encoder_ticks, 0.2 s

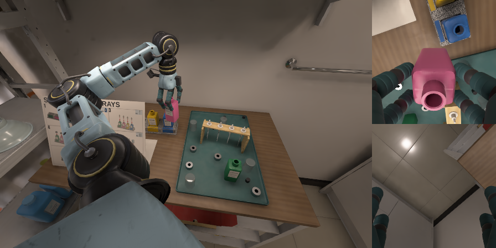R joints 124 31 -111 72 -62 98 128, 536 -188 309, 0 0 -100, 0 100 0, 112, tips 19 -66 131, 19 66 131, -19 66 131, -19 -66 131. L joints 103 102 -84 107 -86 108 36, 334 510 218, 0 -2 -100, 86 50 -1, 43, tips 19 29 131, 19 -30 131, -19 -29 131, -19 30 131. Torso joints 677. Base. Head 55 43. Camera 101 69 562, 42 60 -68, 82 -58 0
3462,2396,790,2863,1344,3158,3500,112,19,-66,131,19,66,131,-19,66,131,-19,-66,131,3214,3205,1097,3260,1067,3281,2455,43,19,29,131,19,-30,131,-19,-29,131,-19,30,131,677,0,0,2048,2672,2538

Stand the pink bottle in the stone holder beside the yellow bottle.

3463,2395,790,2862,1345,3159,3500,112,19,-66,131,19,66,131,-19,66,131,-19,-66,131,3220,3247,1132,3173,1025,3325,2390,28,19,19,129,19,-13,127,-19,-14,127,-19,13,127,676,0,0,2048,2672,2538
